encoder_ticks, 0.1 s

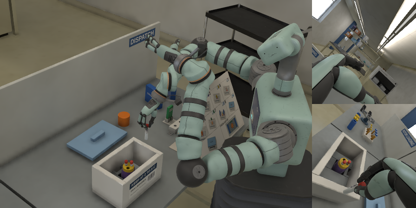R joints 88 50 -81 106 85 -60 59, 484 -32 1081, -1 -1 -100, 75 66 -1, 6, tips 13 30 104, 18 48 105, 3 49 105. L joints 72 51 -14 123 68 -70 149, 443 63 1507, 23 -97 8, -97 -24 -9, 81, tips 13 10 103, 18 -89 104, 3 -89 105. Torso joints 343. Base. Camera 335 1277 2036, 8 -84 -54, -99 -14 7
3049,2613,1121,3257,3016,1367,2715,6,13,30,104,18,48,105,3,49,105,2867,2625,1886,3444,2822,1249,3749,81,13,10,103,18,-89,104,3,-89,105,343,0,0,2048

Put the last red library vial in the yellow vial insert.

3080,2519,1113,3181,2996,1325,2825,0,14,37,102,17,43,103,3,47,104,2867,2626,1886,3444,2822,1249,3748,81,13,10,103,18,-89,104,3,-89,105,343,0,0,2048
